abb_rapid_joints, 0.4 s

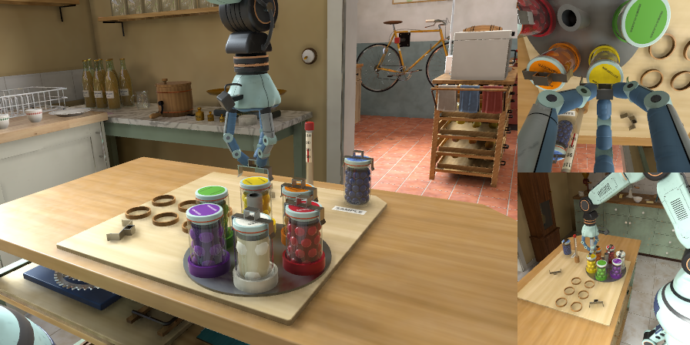R joints 12 25 98 1 52 -76, 497 -107 160, 1 0 -100, 45 90 0, 13, tips 0 -16 147, 15 10 147, -7 5 143. Torso joints 318. Base. Camera -143 -511 366, 81 51 -30, 52 -85 -4
MoveAbsJ [12.2,25.4,98.2,1.2,51.9,-76.4], vmax, fine, tool0;
g_MoveTo 12.7;
Set_thumb [0.0,-16.0,146.9];
Set_index [15.4,10.1,147.2];
Set_middle [-7.2,4.7,143.2];
Set_torso [318.3];
Set_base [0.0,0.0,0.0];

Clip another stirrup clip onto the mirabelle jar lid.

MoveAbsJ [12.2,26.1,98.7,1.2,50.7,-76.7], vmax, fine, tool0;
g_MoveTo 0.0;
Set_thumb [0.0,-5.0,141.9];
Set_index [4.3,-4.6,139.2];
Set_middle [-5.8,4.2,142.6];
Set_base [0.1,0.0,0.0];
